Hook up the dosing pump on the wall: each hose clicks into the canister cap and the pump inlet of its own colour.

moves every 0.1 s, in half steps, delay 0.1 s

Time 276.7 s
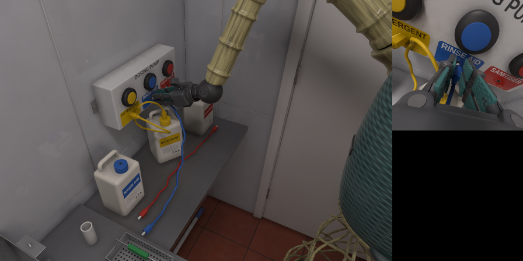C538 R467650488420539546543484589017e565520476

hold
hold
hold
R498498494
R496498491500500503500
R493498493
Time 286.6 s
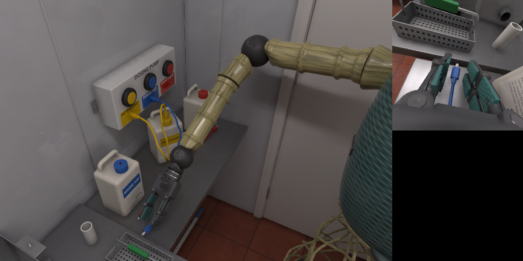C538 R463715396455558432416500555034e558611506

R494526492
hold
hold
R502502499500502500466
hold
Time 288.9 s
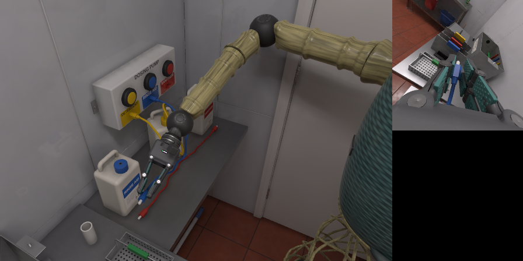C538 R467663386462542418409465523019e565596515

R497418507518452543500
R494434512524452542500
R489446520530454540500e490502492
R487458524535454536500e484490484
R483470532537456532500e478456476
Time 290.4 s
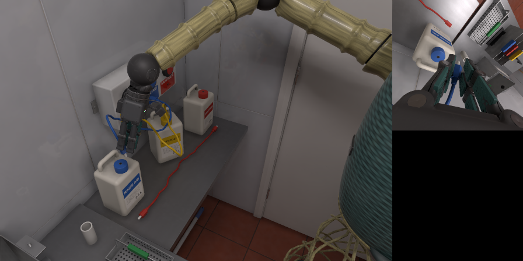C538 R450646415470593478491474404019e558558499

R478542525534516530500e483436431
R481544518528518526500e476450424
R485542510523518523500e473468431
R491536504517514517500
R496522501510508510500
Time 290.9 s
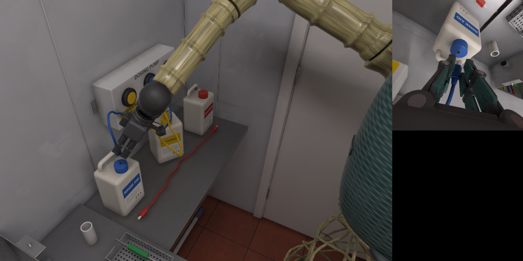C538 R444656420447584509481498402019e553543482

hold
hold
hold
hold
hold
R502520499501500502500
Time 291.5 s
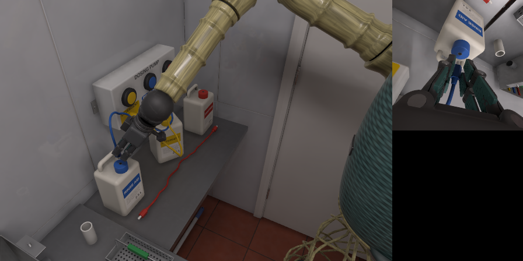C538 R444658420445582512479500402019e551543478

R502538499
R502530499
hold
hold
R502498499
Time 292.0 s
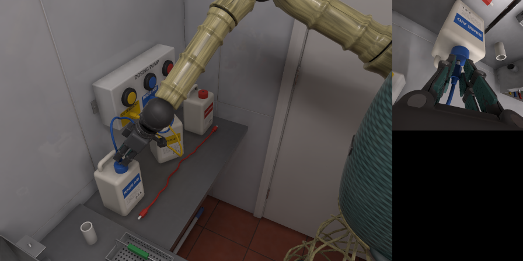C538 R444663420444582513479500402019e550545477

hold
hold
hold
hold
hold
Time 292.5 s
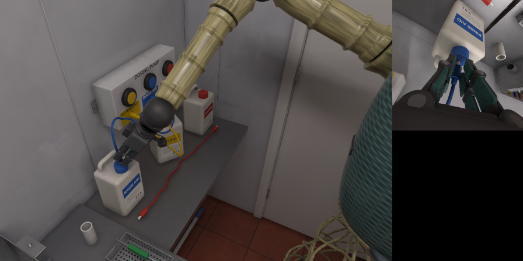C538 R444663420444582512479500402019e550545477

hold
hold
R502504499502500499500
R502510499
R500516500
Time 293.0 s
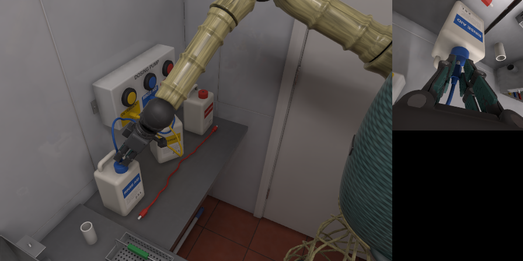C538 R444664420444582513479501402019e549545477

R500518500
R500526500500500497500
R500534500500500493500
R500534500
R500540500499500491500
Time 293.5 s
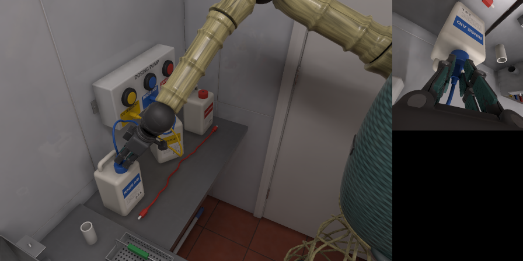C538 R444666420444582514478502402019e548547475

R500532500
R500530500
R500516500498500494500e500510507
R500500500499500498500e503502508
R500498500
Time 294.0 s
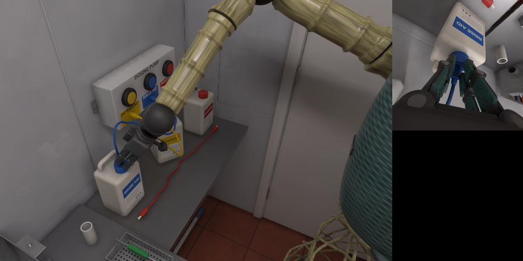C538 R444667420444582514478502402019e548548475

hold
hold
hold
hold
hold
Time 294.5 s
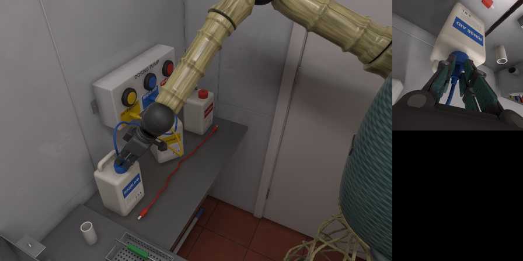C538 R444667420445582514478502402019e548548476

hold
hold
hold
hold
hold
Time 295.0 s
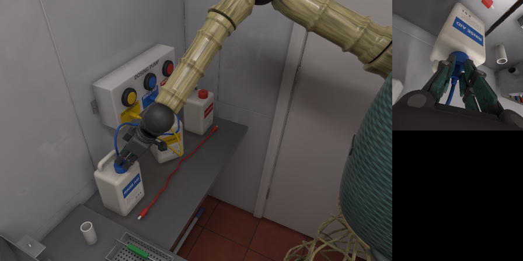C538 R444667420445582514478502402019e548548476

R500498500
hold
hold
hold
hold
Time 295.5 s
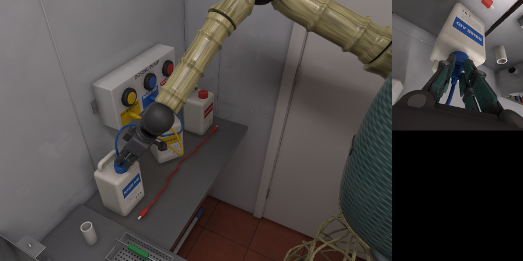C538 R444667420445582514478502402019e548548476

hold
hold
hold
hold
hold
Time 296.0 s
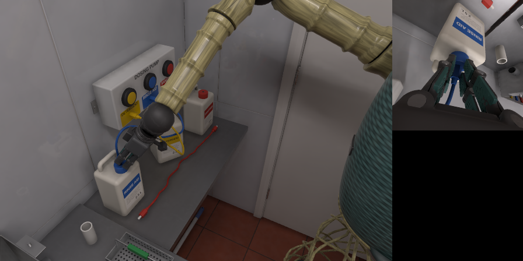C538 R444667420445582514478501402019e548548476

hold
hold
hold
hold
hold
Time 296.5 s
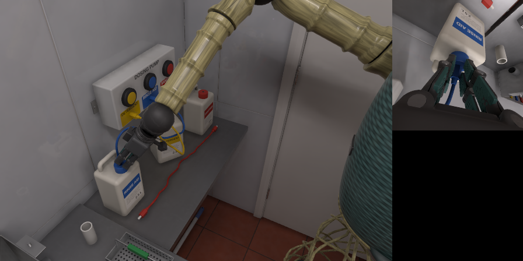C538 R444667420445582513478501402019e548548476

hold
hold
hold
R500498500500500500515
hold
hold
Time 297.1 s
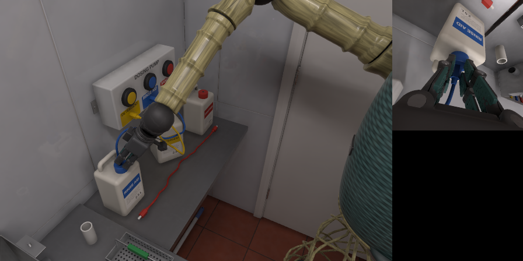C538 R444667420445582513478501402026e548548476

hold
R506494498
R518476495
R531450493503500500500
R547424491504498499500e537436504
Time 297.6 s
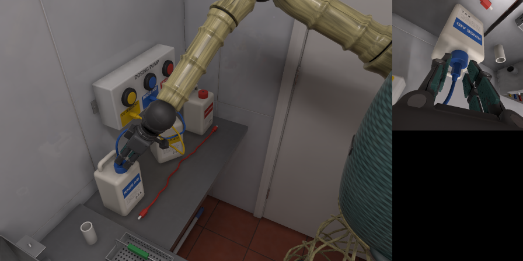C538 R447663420445582514478502402034e549545476

R559408490509498499500e547420501
R573402495514498495500e553410495
R582406506520496493500e559406490
R593418518525496490500e563408485
R602436533531494485500e562416481
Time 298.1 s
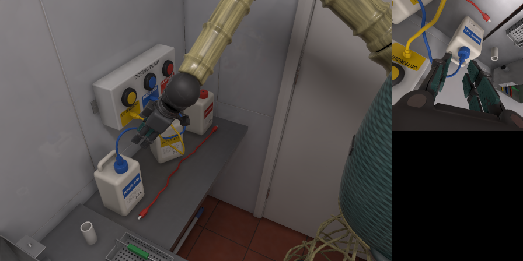C538 R465639420446581522481514403034e562524476

R605462551539492480500e555428478
R602490568540490474500e544446479
R595516580541490468500e527464483
R588534590539490465500e512482486
R580550593537488462500e498496490
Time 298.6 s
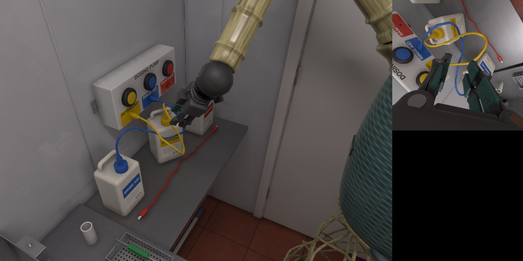C538 R492634436460579546497549413034e576506472

R571558594534488461500e487508495
R564566594530488459500e477520499
R557570595526488457500e472530505
R551572596525488456500e467538509
R548576596522488455500e462546512
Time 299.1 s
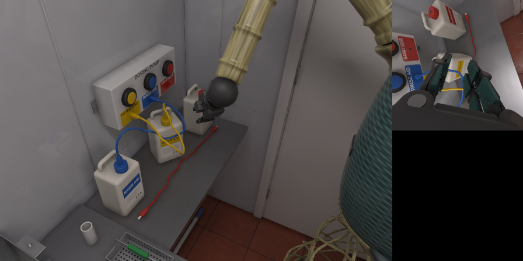C538 R509651462481575564528566431034e573509472

R544578597517486454500e462550515
R541580596514486454500e461556518
R538582596514488454500e458566520
R534582593512488455500e459570522
R530582594509488454500e460574523
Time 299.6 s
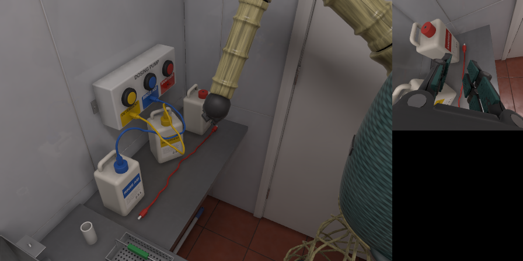C538 R520671488503568573562556445034e563523477

R527584594508488455500e462580526
R524586593503490456500e465586527
R521588593502490457500e468590527
R513590588501490460500e471596528
R508586577500492466500e473596524
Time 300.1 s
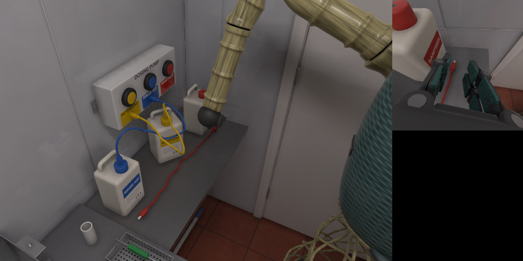C538 R526694513522560577585528455034e554545484

R504576561500494473500e477584516
R499556540500496483500e484564512
R498528518
hold
hold
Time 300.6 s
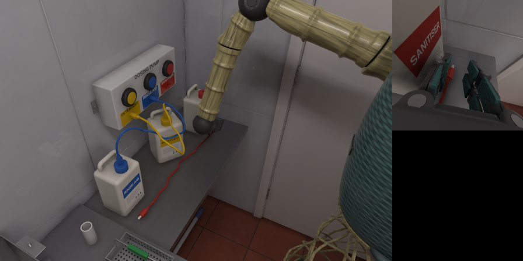C538 R526708525529556578590512457034e549563489

R491510504499492491500
R482524513498488484500
R489532515499492488500
R502534516
R510536515e501530512
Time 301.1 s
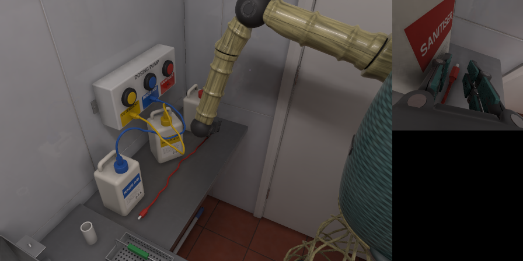C538 R524713527529554579593505462034e547568488

R508532514e502530513
R504520509
R501506502
R500504500
hold
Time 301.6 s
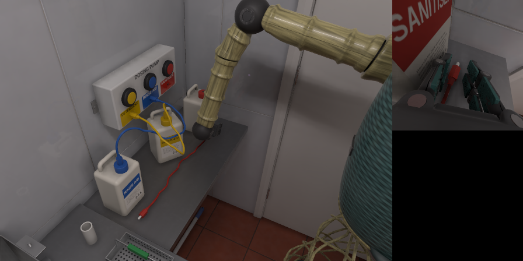C538 R525719530529554579593505462034e547574489

R500504500498498501466
hold
hold
hold
hold
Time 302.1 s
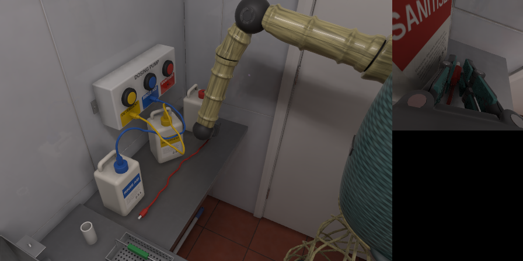C538 R525719529529554579593505463017e547574490

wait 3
R517478486502510506500
R540450470502520513500
R560426453501530519500e529422514
R572414442502538523500e541412520
R573410441504548527500e549406521
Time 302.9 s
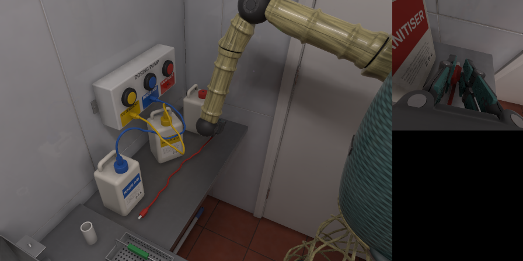C538 R533710524533556576587513452017e550563491

R569410442505554531500e555406520
R560412450507558534500e562410522
R551416457509560537500e565416523
R536422467512560538500e565422520
R524428476512560538500e566428517
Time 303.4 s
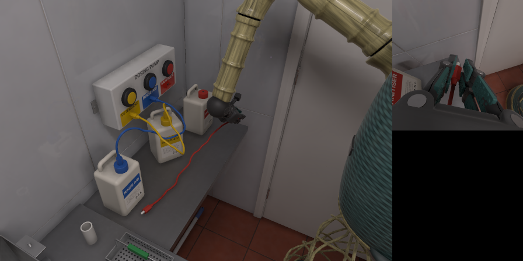C538 R550687510546565560547539421017e565539496

R515434482513558540500e564434514
R506438491514556541500e563436510
R494442499516554543500e559442505
R485446506517552545500e559444500
R475450513518550546500e554448496
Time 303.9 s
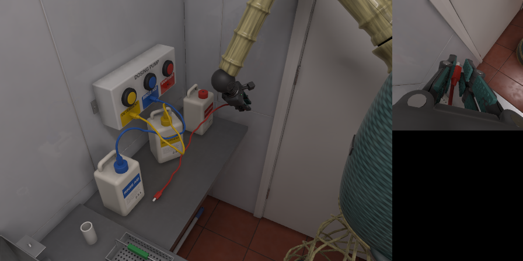C538 R553670506546577544485556418017e582521499

R466452521519546548500e549450490
R451456532517540552500e544454486
R438460541518534556500e537458484
R422468552517526562500e528468485
R408478564516516565500e519478489
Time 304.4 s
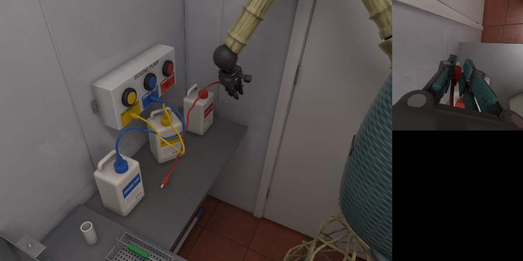C538 R542658513524587542431546445017e595508496

R401492572510502564500e508496501
R401504572506492557500e503512518
R419516559504486544500e500526532
R442522543502486530500
R472516522
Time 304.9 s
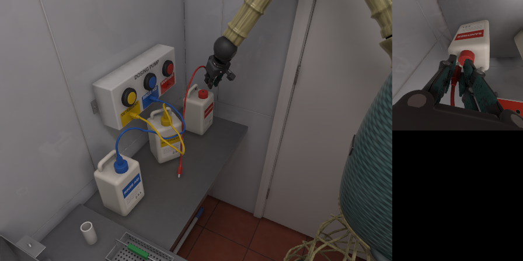C538 R517657531480585548414509449017e597508499

R492506506502496506500
R499500498501498502500
hold
hold
hold
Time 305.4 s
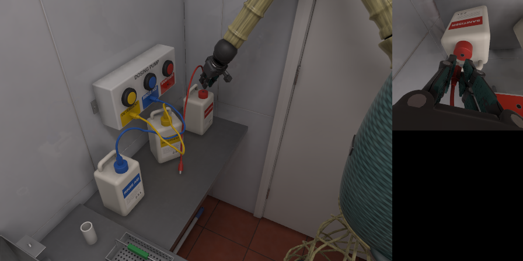C538 R513659534472583548416503446017e597512503

hold
hold
R499506496
R499516491500500503500
R499522491
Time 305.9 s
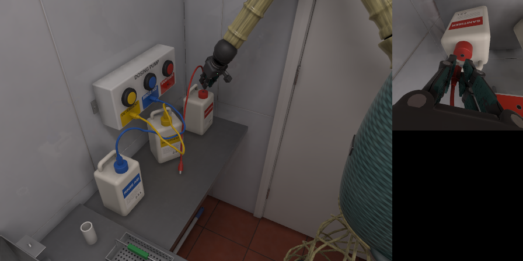C538 R513659534472583548416503446017e597512503

R499520491
R500510493
hold
hold
hold
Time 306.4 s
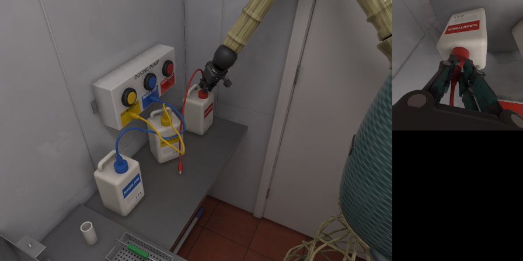C538 R513663532471583548416502446017e596515505

R498502501
R498504501500500503500
R500506500
R502508499
R500514500
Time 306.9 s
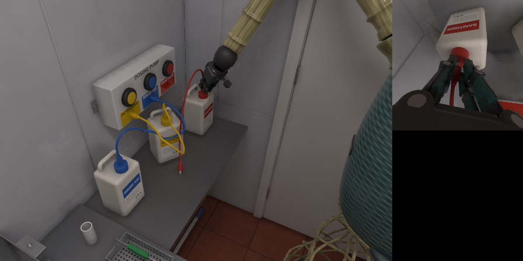C538 R513664532471583548416501446017e596516506

R500518500
R500526500496500498500
R498530501495500496500
R500534500494500495500
R500538500492500496500
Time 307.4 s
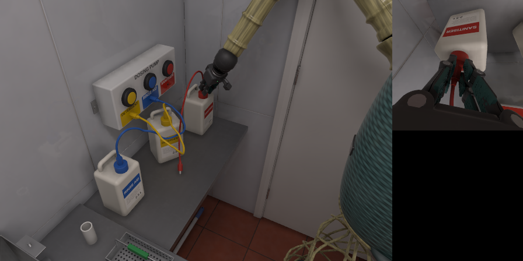C538 R513666532471583548416501446017e595518507

R500534500
R501528502
R501514502496500498500
R501500502499500498500
R500498500
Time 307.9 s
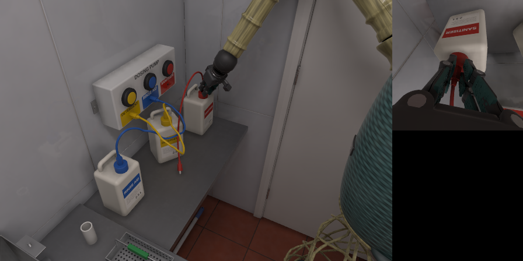C538 R513668532471583548416501446017e595519508

R500496500500500500500
hold
hold
R500496500500500500517
hold
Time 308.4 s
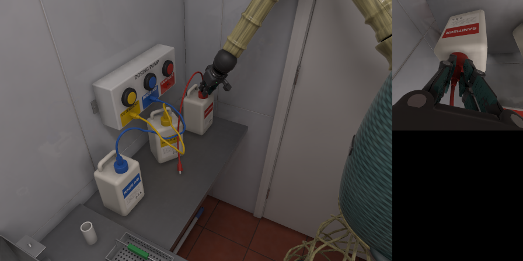C538 R513668532471583548416501446017e595518507

R500498500
hold
R500498497
R506480488
R513466474499498498500
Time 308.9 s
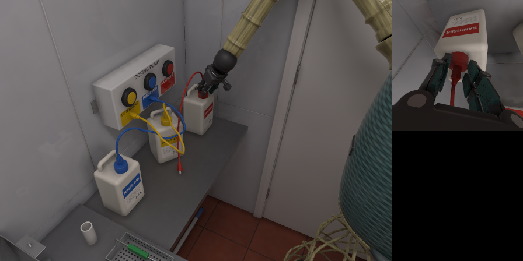C538 R513667532471583548416501446034e595518507

R513482442490488490500
R508514414482478481500
R501546397475476478500
R493566390473480480500
R489576388473488482500e450548506
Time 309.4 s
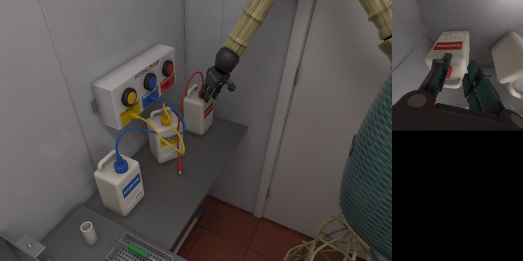C538 R516667515475591534423503436034e592513500

R488580389472492485500e455566527
R483582389470496489500e458578534
R477582391470502492500e458588537
R470580391467506494500
R463576392466510497500
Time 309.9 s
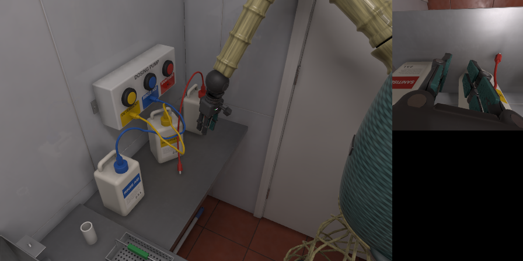C538 R512688486486599509427496432034e579530504

R452570397464516501500e465606534
R439560403465520505500e475608537
R437540427470518506500
R441522451477514506500
R463506475
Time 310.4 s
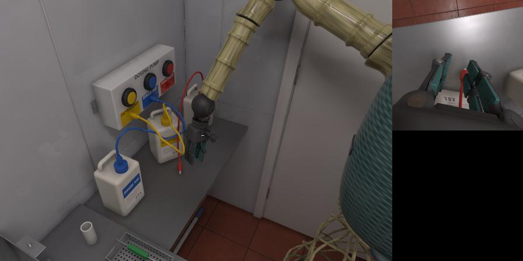C538 R498705460485597482419477446034e570555511

R486502490
R499498498498502501500
R500500500
hold
hold
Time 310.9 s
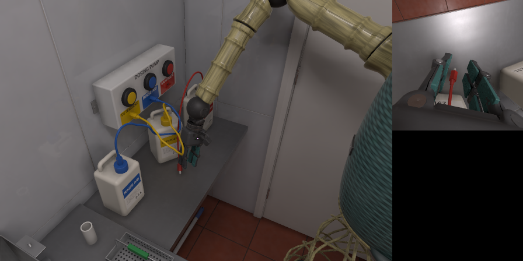C538 R494706457483596477417473451034e569559513

hold
R502500499
hold
hold
hold
R485520510
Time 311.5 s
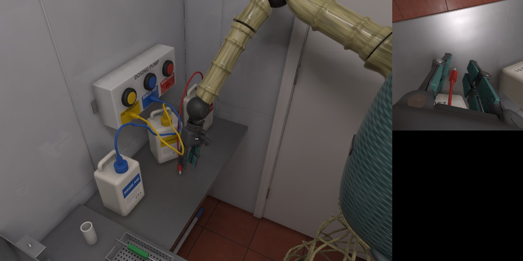C538 R494706457483596477417473451034e569560513

R471540521e496554515
R470546524498500501500e497560517
R475538520
R487520509
hold
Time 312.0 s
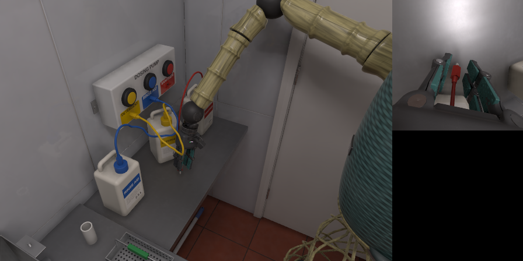C538 R488715462482596476417473451034e568571515

hold
R500500500
hold
R500500500500500500466
hold
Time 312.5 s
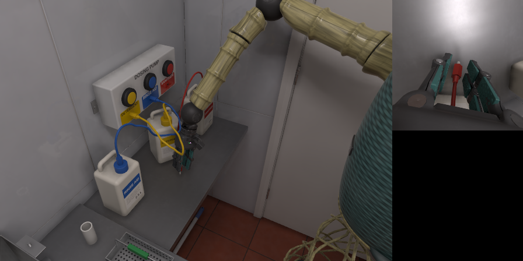C538 R487716462482596476417472451034e568571515

hold
hold
hold
hold
R505476497
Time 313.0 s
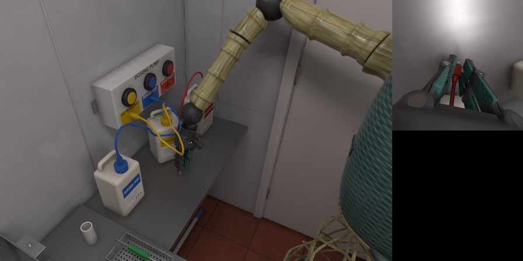C538 R487716462482595476417472451017e568571515

R513456494500502500500
R526462492493520500500e518460505
R540486494484540502500
R546494499478552503500
R548492505477556502500
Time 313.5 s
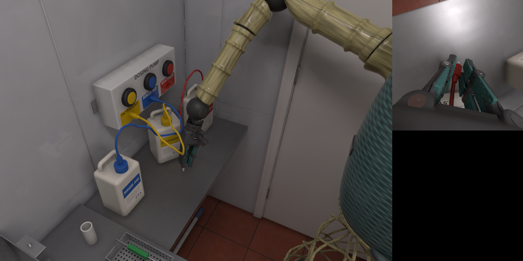C538 R493709461477594474411469465017e571562515

R545486512477558499500
R543480519477558499500
R537472528478558501500
R533466536480560502500
R525456539478562503500e516444481
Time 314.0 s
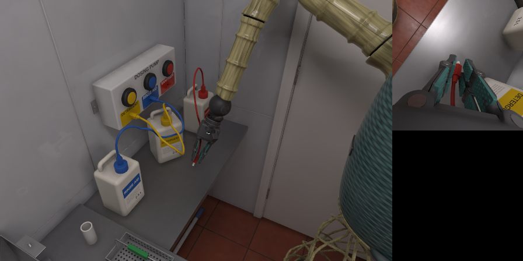C538 R504705465461588472409467523017e571545507

R518446543479562505500e526446489
R510438549481562508500
R502432555482562510500
R493426559483562514500
R486422564484560519500e539450492
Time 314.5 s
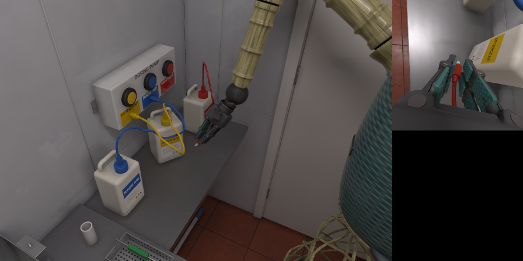C538 R508690478442580484441472575017e579530504

R477416565486560522500e534452489
R471414567486560525500e528456485
R462414568488558528500e520462483
R453414569489556530500e513472481
R442418570490554534500e499482481
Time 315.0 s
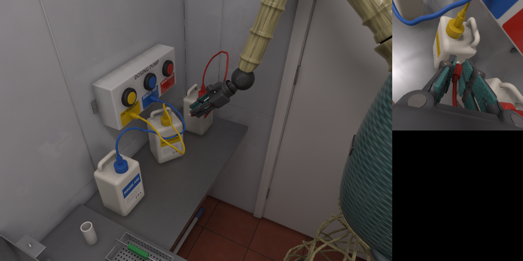C538 R502667496425565512496478597017e588518502

R436430565493552535500e488498486
R435450550495542531500e489522512
R442472536496530522500e489534522
R465490520499516513500e489526515
hold
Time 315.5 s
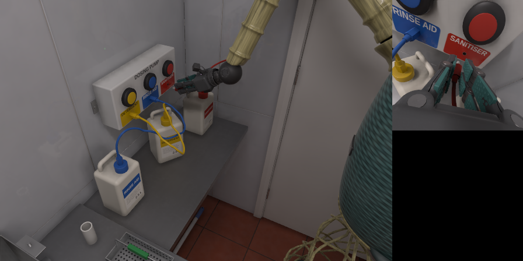C538 R486651512421546541541490591017e587519502

hold
hold
hold
hold
hold
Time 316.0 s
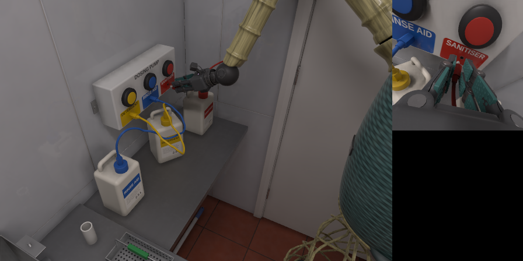C538 R485651512421544543543491590017e587520502

hold
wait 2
R491498511498504501500
R482496520
R486496515500504500500
R496498505501502502500
